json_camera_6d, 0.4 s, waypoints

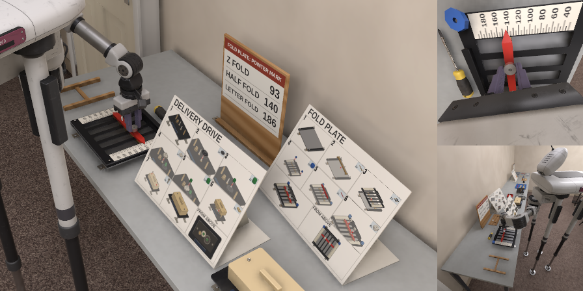R -279 -65 1828, -3 80 60, -73 39 -56, 25. Base. Camera 1909, 3 -80 -60
{"arm": {"position": [-0.279, -0.065, 1.828], "rotation": [0.687, 0.455, -0.566, -0.726, 0.393, -0.565], "gripper": 0.025}, "base": [0.000, 0.000, 0.000]}

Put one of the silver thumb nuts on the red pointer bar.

{"arm": {"position": [-0.279, -0.065, 1.828], "rotation": [0.440, 0.558, -0.703, -0.897, 0.238, -0.373], "gripper": 0.000}, "base": [0.000, 0.000, 0.000]}
